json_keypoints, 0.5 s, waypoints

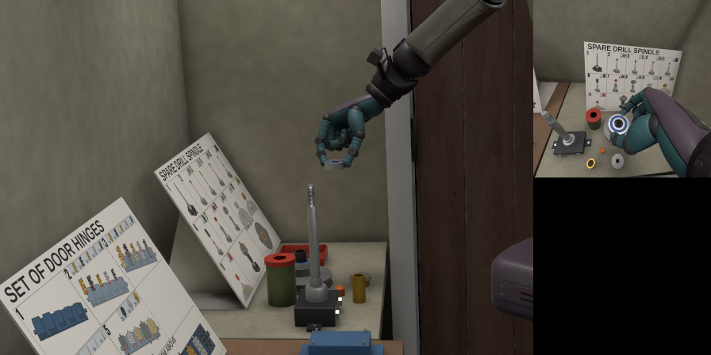R 570 55 253, -16 44 -89, 94 34 0, 20, tips 16 23 124, 16 71 125, 7 45 63, -10 43 56, -22 42 51. Base. Camera -562 1080 559, 78 -59 -21, -61 -79 -7
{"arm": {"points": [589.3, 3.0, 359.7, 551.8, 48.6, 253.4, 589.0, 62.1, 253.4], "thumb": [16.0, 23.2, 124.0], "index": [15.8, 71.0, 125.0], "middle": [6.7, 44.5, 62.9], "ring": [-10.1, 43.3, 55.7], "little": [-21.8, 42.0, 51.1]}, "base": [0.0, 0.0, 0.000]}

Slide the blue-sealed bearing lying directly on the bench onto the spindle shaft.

{"arm": {"points": [536.4, 113.7, 384.6, 497.0, 155.2, 278.4, 518.0, 168.0, 278.4], "thumb": [18.7, 50.1, 115.1], "index": [19.1, 44.1, 116.1], "middle": [6.7, 44.6, 62.9], "ring": [-10.2, 43.6, 55.5], "little": [-21.2, 41.1, 51.8]}, "base": [-0.1, 0.1, 0.000]}
